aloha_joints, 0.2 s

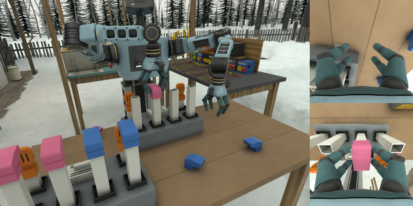R joints 118 31 -102 100 -66 89 -24, 442 -87 254, -1 -1 -100, 1 -100 1, 48, tips 19 -32 130, 19 32 131, -19 32 131, -19 -32 131. L joints 108 41 -118 95 -77 73 59, 503 198 110, -1 0 -100, 98 18 -1, 52, tips 19 34 131, 19 -34 131, -19 -34 131, -19 34 131. Torso joints 651. Base. Camera 1124 -362 505, -85 34 -40, 39 92 -4
[1.881, 0.720, -2.063, 1.653, -1.350, 1.279, 1.021, 0.47, 0.019, 0.034, 0.131, 0.019, -0.034, 0.131, -0.019, -0.034, 0.131, -0.019, 0.034, 0.131, 2.056, 0.540, -1.783, 1.744, -1.156, 1.561, -0.426, 0.43, 0.019, -0.032, 0.130, 0.019, 0.032, 0.131, -0.019, 0.032, 0.131, -0.019, -0.032, 0.131, 0.651, 0.000, 0.000, 0.000]

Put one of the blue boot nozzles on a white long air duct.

[1.881, 0.720, -2.063, 1.653, -1.350, 1.279, 1.021, 0.47, 0.019, 0.034, 0.131, 0.019, -0.035, 0.131, -0.019, -0.034, 0.131, -0.019, 0.034, 0.131, 2.060, 0.540, -1.779, 1.740, -1.151, 1.567, -0.428, 0.45, 0.019, -0.033, 0.131, 0.019, 0.034, 0.131, -0.019, 0.034, 0.131, -0.019, -0.033, 0.131, 0.651, 0.000, 0.000, 0.000]
